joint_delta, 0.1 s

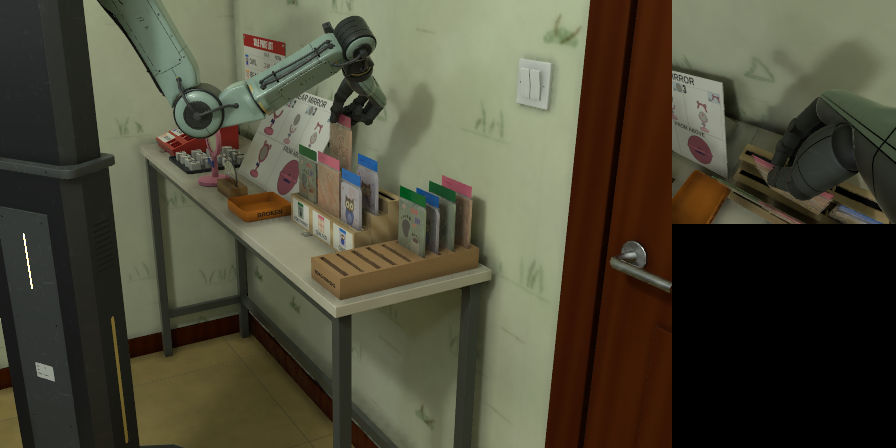R joints 61 20 100 43 -107 1, 461 -331 1124, 13 62 -78, 87 -45 -21, 0, tips 20 38 149, 27 52 140, 6 52 137, -13 49 80. Torso joints 832. Base. Camera -1076 -1073 1472, 84 42 -34, 44 -90 -1

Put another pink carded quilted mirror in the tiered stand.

R498499492495501488500t502520494i499491495m500494495r500500500
